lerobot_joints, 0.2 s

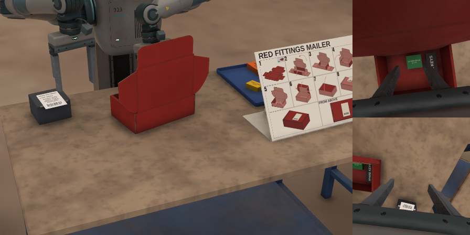R joints 117 38 -103 64 -73 103 -168, 704 -365 227, 0 0 -100, 24 -97 0, 100. L joints 116 5 -106 91 101 -79 96, 616 -62 115, 23 5 -97, 23 -97 0, 69. Torso joints 583. Base. Camera 2156 -630 917, -81 33 -49, 38 93 1
{"right_j1.pos": 117.1, "right_j2.pos": 37.8, "right_j3.pos": -102.9, "right_j4.pos": 64.1, "right_j5.pos": -72.6, "right_j6.pos": 102.7, "right_j7.pos": -167.9, "right_grip.pos": 78, "left_j1.pos": 115.6, "left_j2.pos": 5.3, "left_j3.pos": -105.6, "left_j4.pos": 91.2, "left_j5.pos": 101.4, "left_j6.pos": -78.5, "left_j7.pos": 96.0, "left_grip.pos": 54, "t1.pos": 583.5, "forward.pos": 0.0, "left.pos": 0.0, "turn_left.pos": 0.0}

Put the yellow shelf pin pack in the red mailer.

{"right_j1.pos": 117.1, "right_j2.pos": 37.6, "right_j3.pos": -102.9, "right_j4.pos": 63.8, "right_j5.pos": -72.6, "right_j6.pos": 102.8, "right_j7.pos": -168.0, "right_grip.pos": 78, "left_j1.pos": 117.3, "left_j2.pos": 14.7, "left_j3.pos": -104.8, "left_j4.pos": 100.9, "left_j5.pos": 103.2, "left_j6.pos": -79.6, "left_j7.pos": 97.2, "left_grip.pos": 54, "t1.pos": 582.9, "forward.pos": 0.0, "left.pos": -0.1, "turn_left.pos": 0.0}
